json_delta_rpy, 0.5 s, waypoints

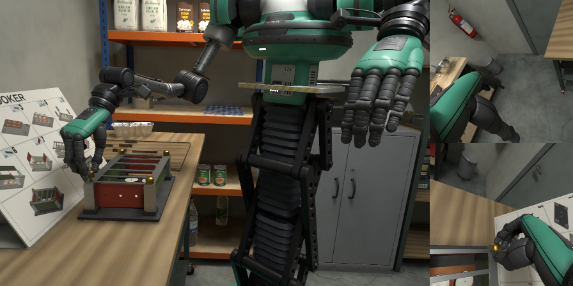R 568 -157 972, 1 0 -100, 98 22 1, 10, tips 15 32 124, 24 58 125, 6 56 125, -10 43 56, -22 42 51. L 393 337 1114, 0 1 -100, -100 1 0, 96, tips 15 12 123, 21 -106 124, 4 -106 125, -13 -107 122, -28 -104 102. Base. Camera 852 445 1191, -74 -63 -24, -66 75 3

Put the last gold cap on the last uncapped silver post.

{"right": {"position": {"x": -0.2, "y": -1.4, "z": -10.3}, "rotation": {"roll": -0.4, "pitch": 0.3, "yaw": 0.0}, "grip": 0.00, "thumb": {"thumb_x": 2.1, "thumb_y": 12.0, "thumb_z": -3.4}, "index": {"index_x": -2.1, "index_y": -9.8, "index_z": -3.8}, "middle": {"middle_x": -0.1, "middle_y": -2.7, "middle_z": -1.4}, "ring": {"ring_x": 0.7, "ring_y": -0.3, "ring_z": 0.0}, "little": {"little_x": 0.5, "little_y": -0.2, "little_z": 0.2}}, "left": {"position": {"x": -0.1, "y": -0.2, "z": 0.1}, "rotation": {"roll": -0.1, "pitch": 0.0, "yaw": 0.0}}, "base": {"forward": 0.2, "left": 0.0, "turn_left": 0.0}}
